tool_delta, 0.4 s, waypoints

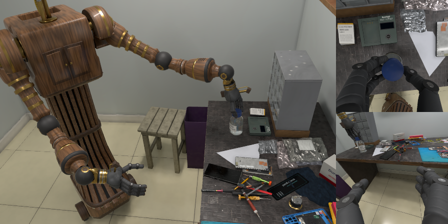R -196 912 795, 95 29 13, 13 3 -99, 110, tips 0 -65 145, 23 63 147, 0 63 147, -23 63 147. L 283 877 1173, 25 96 -8, -34 1 -94, 42, tips 0 31 145, 23 -18 147, 0 -28 147, -23 -18 146. Camera 1014, -5 59 81, 100 9 0

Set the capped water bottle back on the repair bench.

R500500500500500500499t500500500i500500500m500500500r500501500 L498500492500500500514t500509500i500486500m500491500r500486500
